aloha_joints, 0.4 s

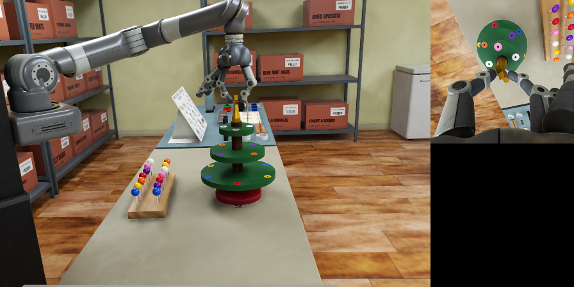R joints -11 79 -100 79 36 126 132, 605 -316 367, -1 0 -100, -39 92 0, 23, tips 0 -25 176, 30 122 159, 0 21 178, -30 119 162. Torso joints 858. Base. Camera -308 -1205 580, 65 71 -28, 73 -68 -4
[-0.190, 1.385, -1.738, 1.386, 0.629, 2.207, 2.301, 0.15, 0.000, -0.025, 0.176, 0.030, 0.122, 0.159, 0.000, 0.021, 0.178, -0.030, 0.119, 0.162, 0.858, 0.000, 0.000, 0.000]

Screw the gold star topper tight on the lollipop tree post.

[-0.197, 1.239, -1.606, 1.365, 0.556, 2.053, 1.840, 0.21, 0.000, -0.029, 0.176, 0.030, 0.124, 0.158, 0.000, 0.027, 0.178, -0.030, 0.123, 0.158, 0.858, 0.000, 0.000, 0.000]
